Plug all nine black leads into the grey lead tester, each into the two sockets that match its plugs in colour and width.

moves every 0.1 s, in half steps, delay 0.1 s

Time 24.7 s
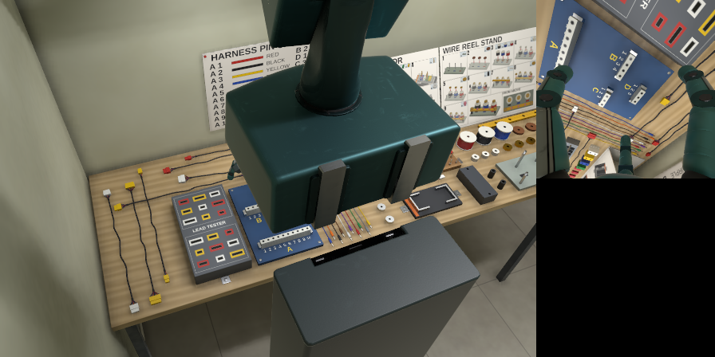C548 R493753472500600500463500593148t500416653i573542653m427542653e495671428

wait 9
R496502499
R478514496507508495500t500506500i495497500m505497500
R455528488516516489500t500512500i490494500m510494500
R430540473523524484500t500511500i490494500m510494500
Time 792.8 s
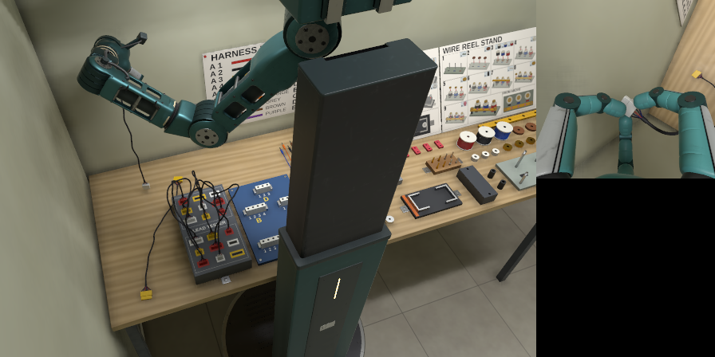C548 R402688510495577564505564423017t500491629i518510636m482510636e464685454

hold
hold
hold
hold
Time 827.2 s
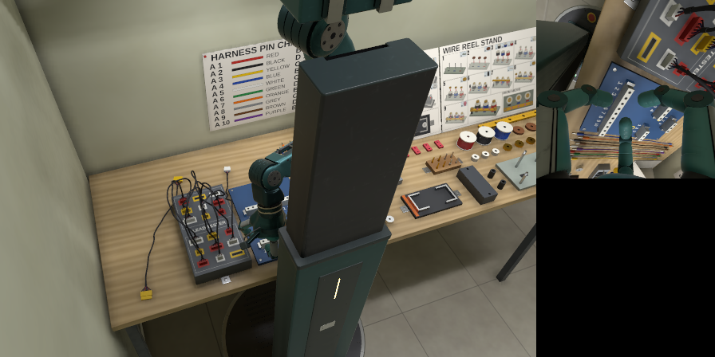C548 R496766430490597521469477592037t500473636i523513637m477513636e547695474

hold
R512484514500488500500i498499499m501499499
R523466529498472500500t500503499i495497498m504497498
R529458542502458502500t500501500i499499500m501499500
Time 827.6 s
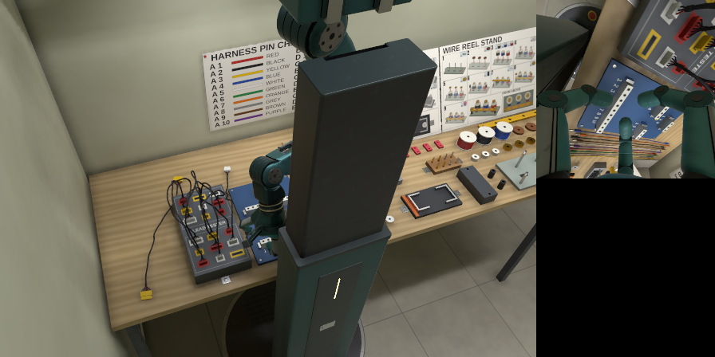C548 R497764432489597520463477590036t500473636i522513636m477513636e549694474

R528460556511446506500i501501501
R521468573521444506500
R511478583531448506500
R500486589538452503500
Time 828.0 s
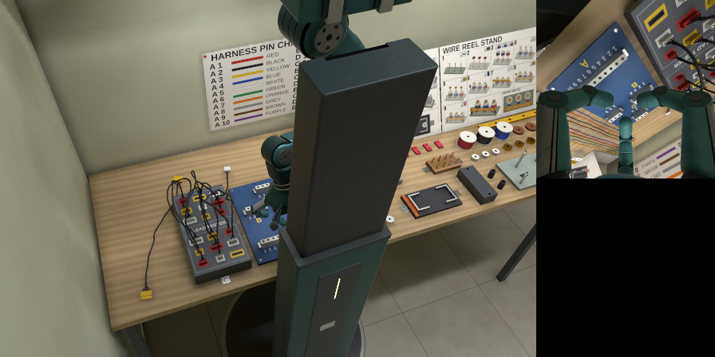C548 R503756445477595523433467567034t500474636i522512637m478512636e561688474

R493490594543454500500
R489490594547456496500
R487492591548458495500
R481494590549462489500
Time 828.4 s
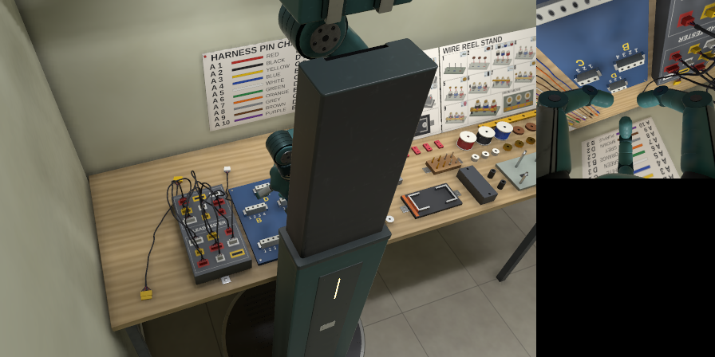C548 R501753465466585541416453527034t500474636i522513637m478512636e567685470

R478496587550466483500
R473496580551468479500
R468496575550468473500
R458498572547470466500
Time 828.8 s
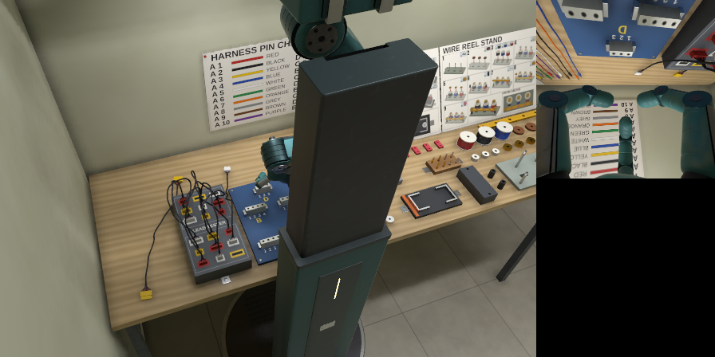C548 R497752483464572560408464488034t500474636i522513637m478512636e565688461

R451504568542474461500
R441510566535476456500
R433514565527476452500
R427518564515472450500
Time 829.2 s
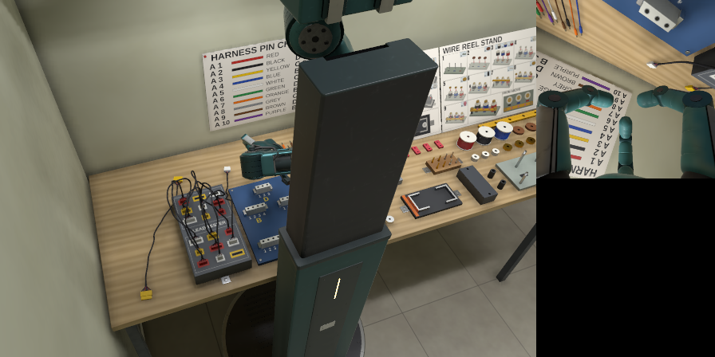C548 R487753499472564571407500464034t500474636i522513637m478512636e553696451

R427520564503468448500
R434522559497466449500
R438524548491462452500
R444526530486458457500
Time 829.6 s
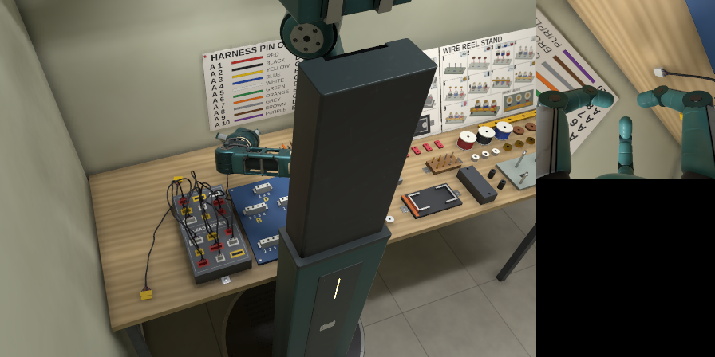C548 R474758511482573566425533443034t500474636i522513637m478512636e534702446

R448526515485454461500
R451526501484452463500
R455524492484452465500
R456524484486450467500
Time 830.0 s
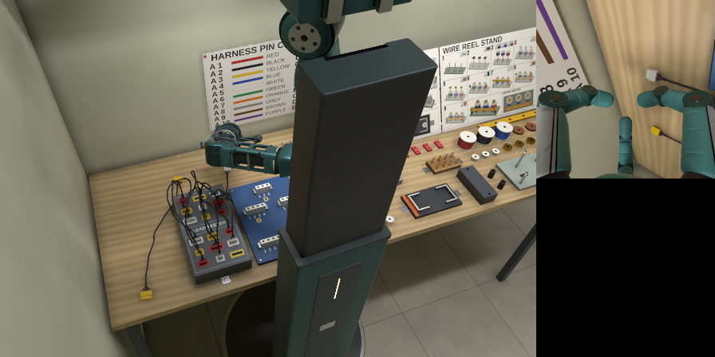C548 R463764513486585551461543419034t500474636i522513637m478512636e524704448

R459526478485448469500
R462526475487446471500
R466524473489448474500
R475518479493460480500
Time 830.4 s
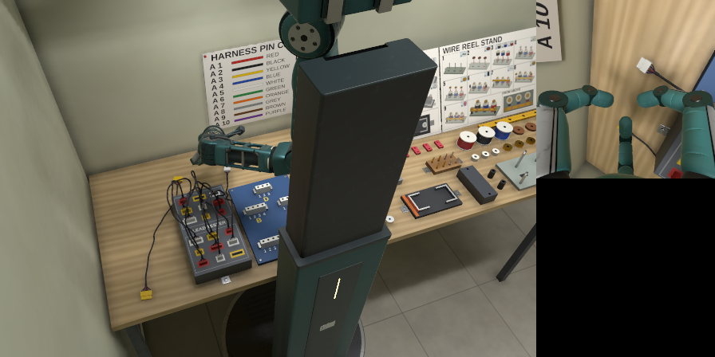C548 R455770508490592537505538408034t500474636i522513637m478512636e521704449

R484512487496474489500
R493506493497486495500
hold
hold
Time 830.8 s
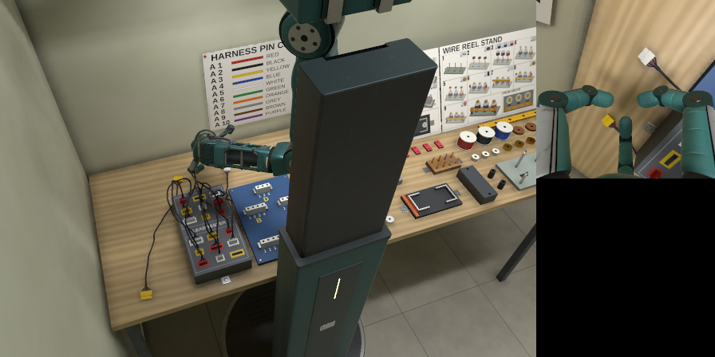C548 R452772506492594533524534409034t500474636i522513637m478512636e520704449

hold
R525506507506512501500
R550514513510522500500
R550520513510524500500
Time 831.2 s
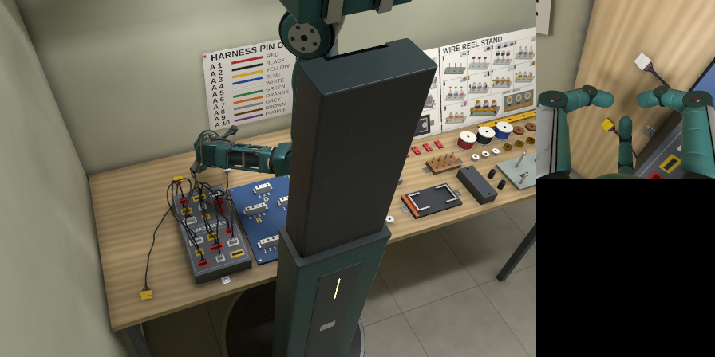C548 R456773507493593536519537409034t500474636i522513637m478512636e521704449

R539520511510522502500
R523520508508514501500
R515520505504508499500
R508512501
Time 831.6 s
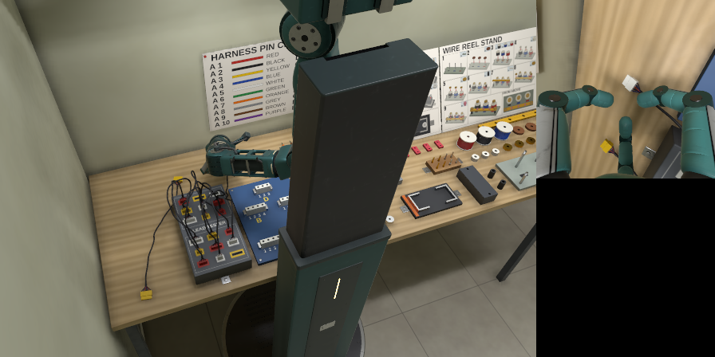C548 R463777509498591542506542410034t500474636i522513637m478512636e522704449

R502504500
hold
hold
R506514513500502502500
R511528526
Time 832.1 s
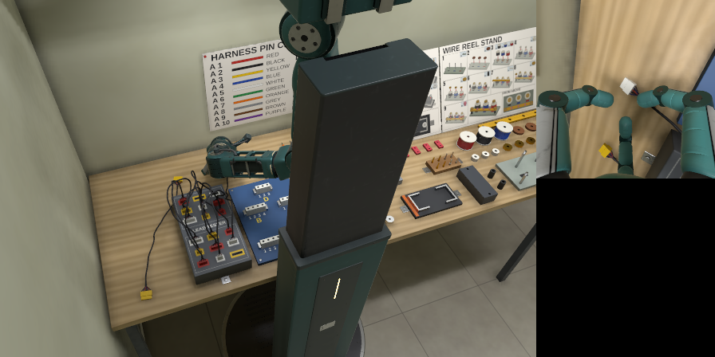C548 R464778509499591542506542410034t500474636i522513637m478512636e521704449

R509534528500502502500
R506530521500500502500
R504522511
R501512504
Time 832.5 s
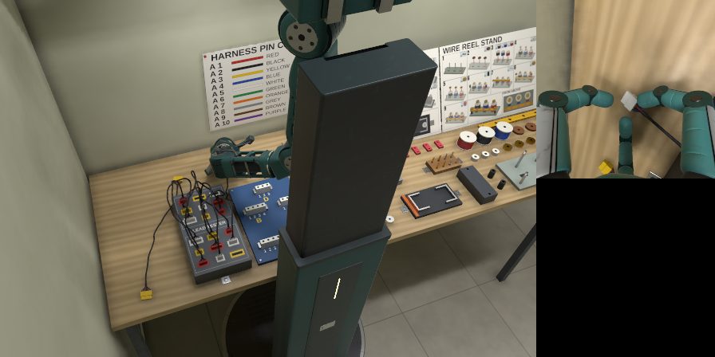C548 R466785514498591542504542409034t500474636i522513637m478512636e518704450

R500508500
hold
R500502500
hold
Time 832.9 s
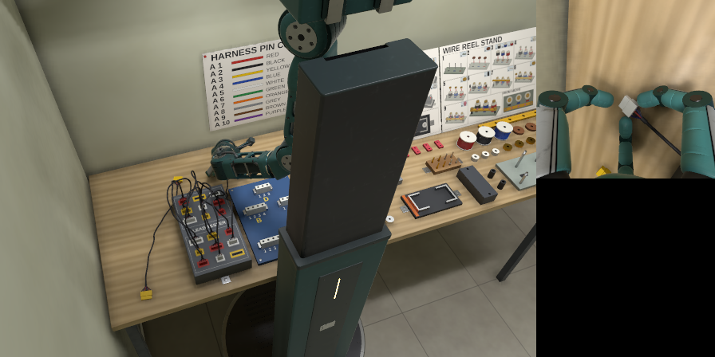C548 R466787515498591542504542409034t500474636i522513637m478512636e516704451

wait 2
Rt500506500i495497500m504497500
Rt500511500i490494500m509495500
Rt500512500i490494500m510494500
Rt500499499i499499498m501499499
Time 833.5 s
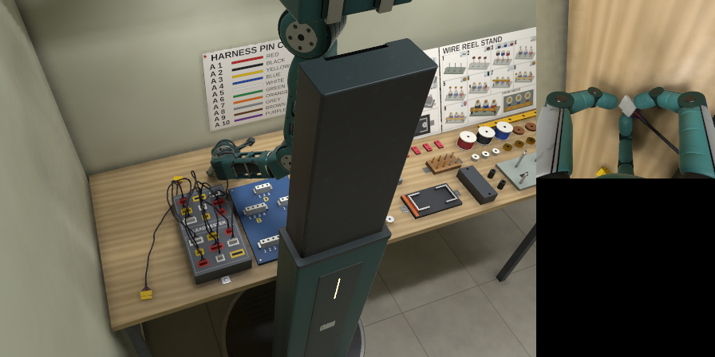C548 R466787515498591542504542409023t500482636i518510638m482510637e516704451

Rt500499497i493496492m507496493
Rt500504494i486492487m514492488
Rt500510493i481489485m518490485
Rt500507495
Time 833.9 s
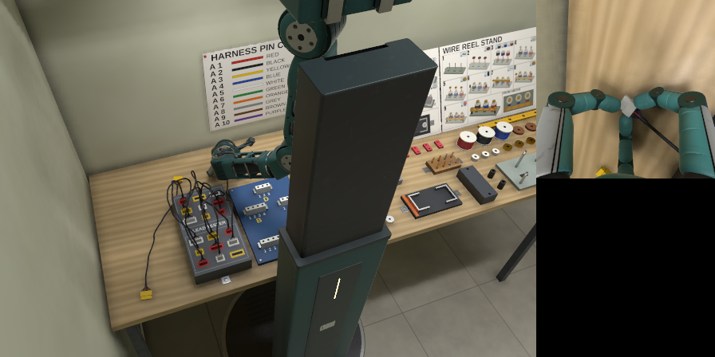C548 R466787515498591542504542409020t500486632i518510636m482510636e516704451

Rt500503498
Rt500500501
hold
hold
hold
Rt500500499
hold
hold
hold
Rt500500501
hold
hold
hold
Rt500500499
hold
hold
hold
Rt500500501
hold
hold
hold
Rt500500499
hold
hold
hold
Rt500500501
hold
hold
hold
Rt500500499
hold
hold
hold
Rt500500501
hold
hold
hold
Rt500500499
hold
hold
hold
Rt500500501
hold
hold
hold
Rt500500499
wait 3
Rt500500501
hold
hold
R500494500
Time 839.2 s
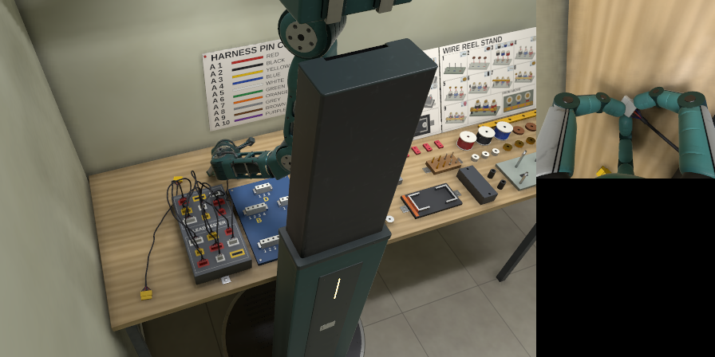C548 R466787515498591542504542409018t500490630i518510637m482510636e516704451

R500486500t500500499
R500476500
R500470498
R499472496490500498500
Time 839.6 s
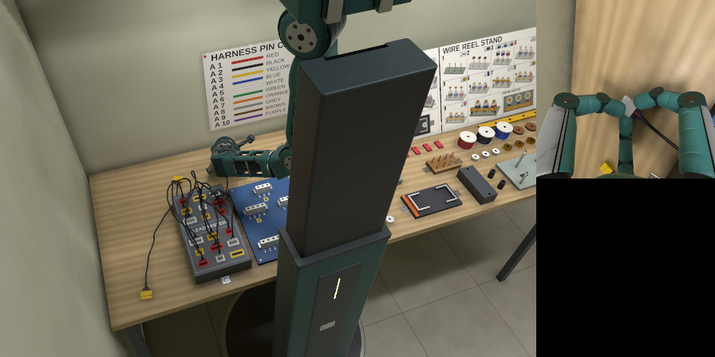C548 R466783515498591542504542409018t500490629i518510637m482510636e518704450

R498476491478500496500t500500501
R494474487470498495500
R493472484467494494500
R491470482464492495500
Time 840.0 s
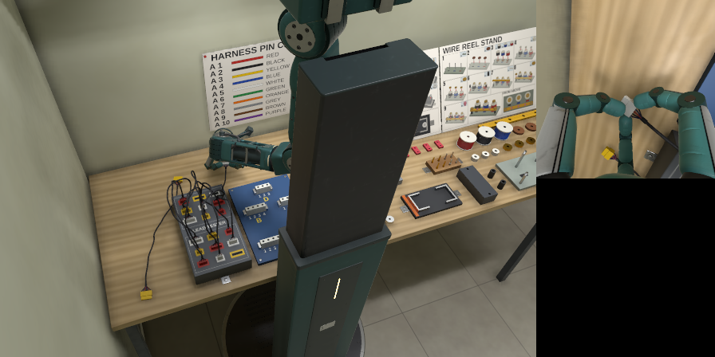C548 R465778512500597526506526404018t500490630i518510637m482510636e520704449

R490470476460490495500t500500499
R486470465454486494500
R482470452450482493500
R479476435449480489500
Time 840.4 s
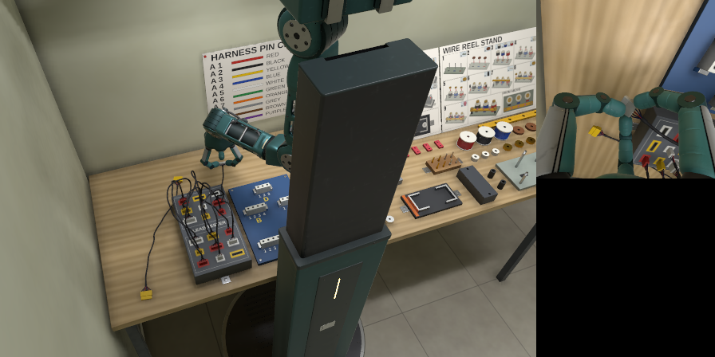C548 R463771505503600495515495401018t500490629i518510637m482510636e517704450

R478486421450480487500t500500501
R482504409459482488500
R490520409469486490500
R498526431481494494500
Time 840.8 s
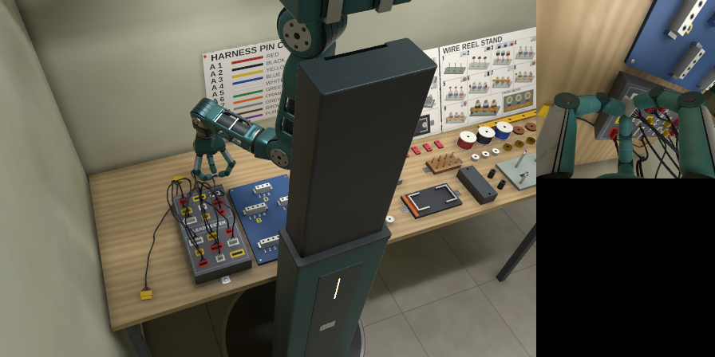C548 R459770486514593465527463411018t500490630i518510637m482510636e511704455

R502524458490498498500t500500499
R502514480t500504499i478487484m522488484
hold
Ri478487483
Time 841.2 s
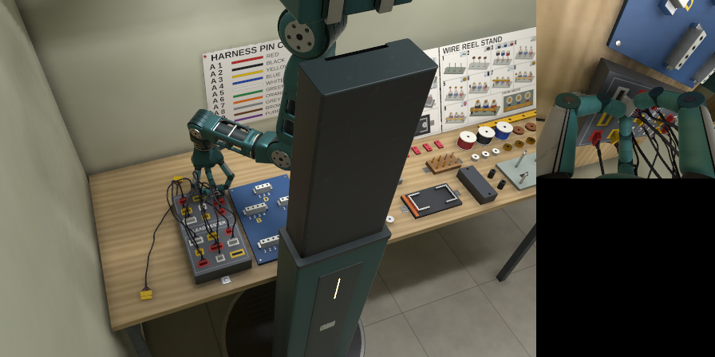C548 R459774478516590459528456415016t500493629i518510637m482510637e511704454

Rt500503500i477487482m523487483
Ri476486482
Ri476486481m524486482
Rt500502499i475486480
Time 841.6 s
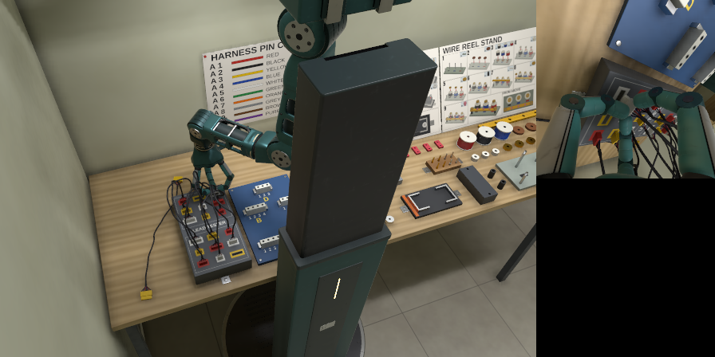C548 R459774478516590459528456415013t500496629i517510639m482510638e511704454

Rt500501500i476486481
Rt500500501i477487482m523487483
R500504500t500498502i478488484m522488484
R500508502498498502500t500498502i480488485m520488486
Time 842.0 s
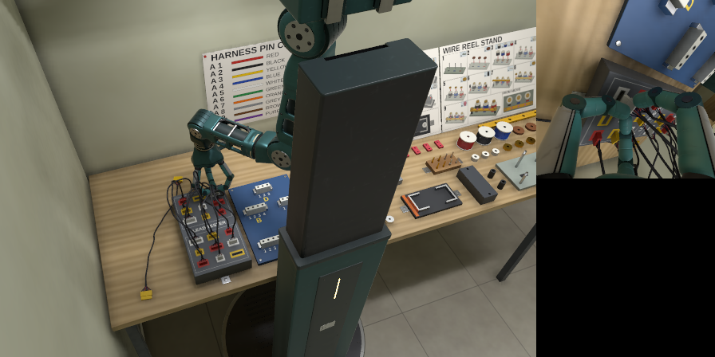C548 R459774478516590459528456415013t500497629i517510639m482510639e511704454

R499512504496496501500t500498502i481489487m519489487
R499510504t500498502i482490488m518490488
R499508504502500502500t500498502i483490489m517490489
R499506506509500504500t500493505i492496496m508495497
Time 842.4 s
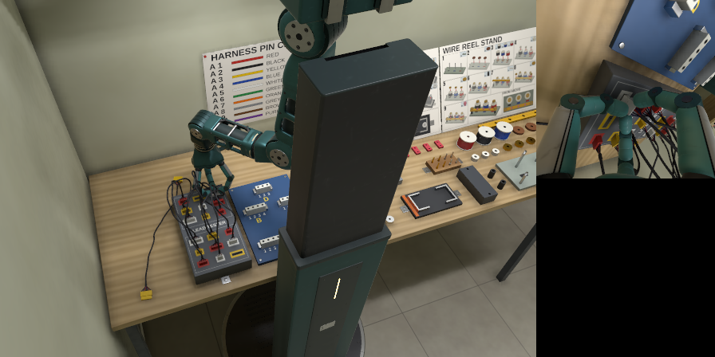C548 R459775478516589458530455416014t500494632i517510640m482510639e510703455

R497502508515500505500i491495495m509495496
R497500508519500508500i490494494m510494495
R499500504521500508500i489493494m512493494
R500500502521500508500i488493493m513493493
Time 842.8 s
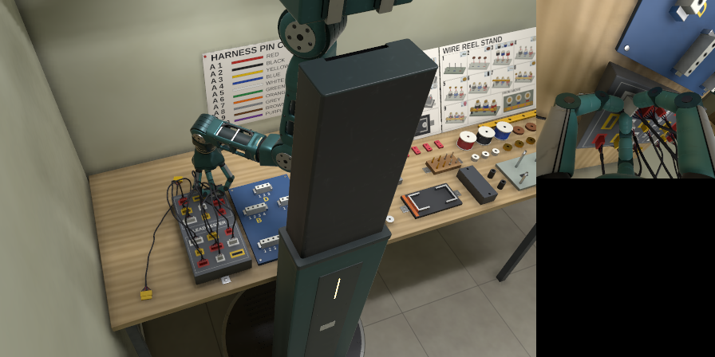C548 R458776480512594468531466411018t500488636i517510640m482510640e513704452

R500502502515500507500i486492491m514492491
R500502502508500503500i485491490m515491490
Ri484491489m516491489
Ri483490488m517490488
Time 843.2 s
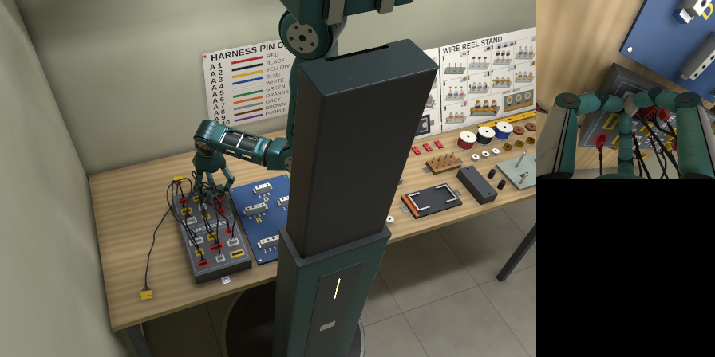C548 R458775480508597476532475409018t500488636i517510640m483510640e518704450

Ri482490487m518489487
Ri481489486m519489486
Ri480488485m520488485
Ri479488484m521488484
Ri478487483m522487483
Ri477487482m523487482
Ri476486481m524486480
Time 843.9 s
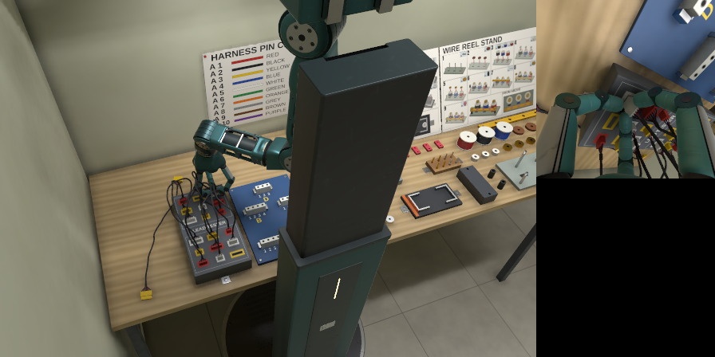C548 R458775480509597476532475409019t500488636i517510640m483510640e518704450

Ri475486480m525486479
Ri474485478m526485478
Ri474485477m526485477
Ri473484476m527484475
Ri472484475m528484474
Ri472484474m528484473
hold
Ri472484473m529484472
hold
Ri471484472m529484471
hold
Ri471484471
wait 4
R499502504
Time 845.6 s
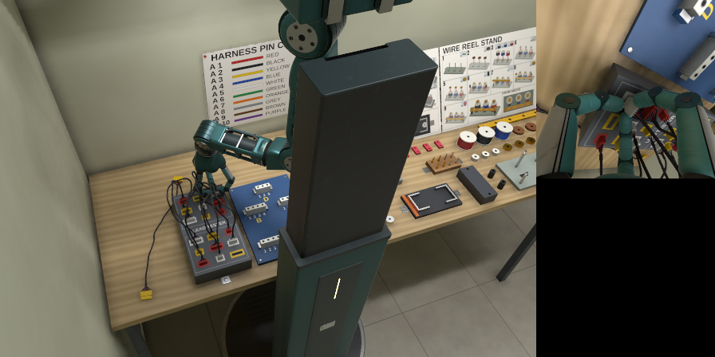C548 R458776480509597476532475409019t500488636i517510640m483510640e518704450

hold
R497502506502500498500
R497504508
R496504509504500501500
R496502509506500503500
R496502509506500503500
